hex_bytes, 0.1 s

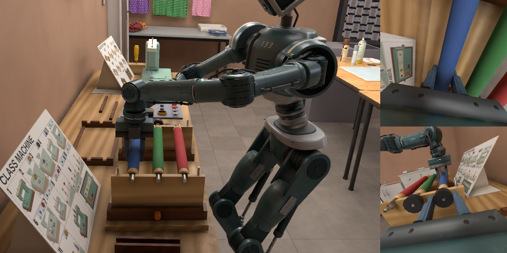R -162 510 1288, 8 0 -100, -100 0 -8, 43. L -141 525 1054, 1 100 -2, 100 0 9, 31. Base. Camera 651, 2 37 93, 100 -5 0

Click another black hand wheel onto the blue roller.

8008037D1800800800B3D7E2804800800800800FFF800800800
